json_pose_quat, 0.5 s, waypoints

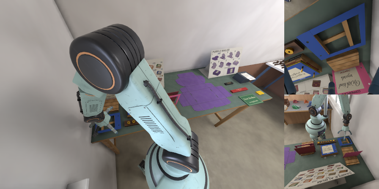R 404 141 97, 23 -13 -96, 97 10 22, 142, tips 0 -104 132, 90 52 133, -91 52 132. Base. Head -43 50. Camera 27 157 731, 47 -45 -76, -69 -73 0
{"arm": {"position": [0.404, 0.141, 0.097], "rotation": [0.129, 0.670, 0.730, 0.031], "gripper": 0.142, "thumb": [0.000, -0.104, 0.132], "index": [0.090, 0.052, 0.133], "middle": [-0.091, 0.052, 0.132]}, "base": [0.000, 0.000, 0.000], "head": [-0.757, 0.865]}

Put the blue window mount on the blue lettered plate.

{"arm": {"position": [0.424, 0.126, 0.067], "rotation": [0.020, 0.929, 0.368, 0.014], "index": [0.090, 0.053, 0.133], "middle": [-0.091, 0.053, 0.133]}, "head": [-0.755, 0.865]}
